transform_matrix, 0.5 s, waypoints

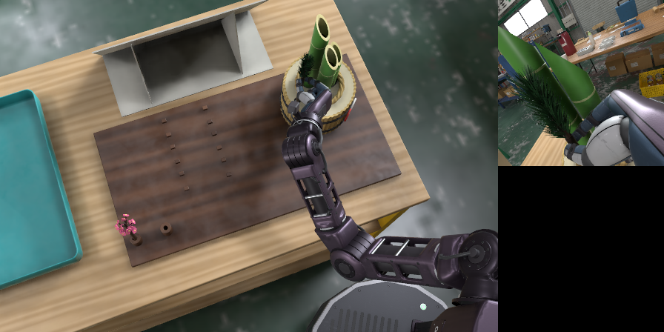R 445 -520 219, 55 -73 -41, -82 -57 -9, 0, tips 14 29 104, 15 46 106, 6 38 53, -8 36 47, -18 35 43. Base. Camera 457 68 1354, 6 -31 -95, -98 -21 1
matrix: 0.170 -0.817 0.551 0.445 -0.380 -0.571 -0.728 -0.520 0.909 -0.086 -0.407 0.219; gripper: 0.000; thumb: 0.014 0.029 0.104; index: 0.015 0.046 0.106; middle: 0.006 0.038 0.053; ring: -0.008 0.036 0.047; little: -0.018 0.035 0.043
base: 0.000 0.000 0.000

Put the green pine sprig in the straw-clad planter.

matrix: 0.170 -0.817 0.552 0.446 -0.379 -0.571 -0.728 -0.520 0.910 -0.086 -0.407 0.185; thumb: 0.016 0.039 0.101; index: 0.016 0.035 0.101; ring: -0.008 0.036 0.046
